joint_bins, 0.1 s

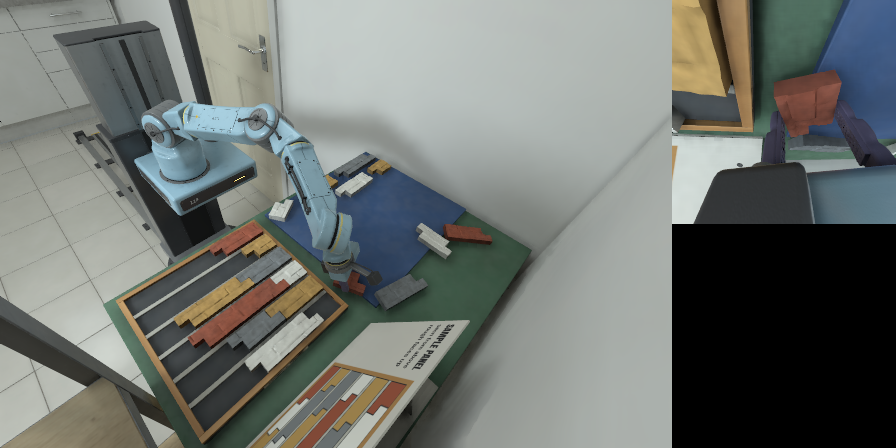R joints -21 71 -53 55 42 75 111, 789 46 31, 24 10 -97, -39 92 0, 49. Torso joints 498. Camera 1012 -289 700, -43 52 -74, 72 69 7

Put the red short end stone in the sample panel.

127 127 127 128 126 129 129 139 128
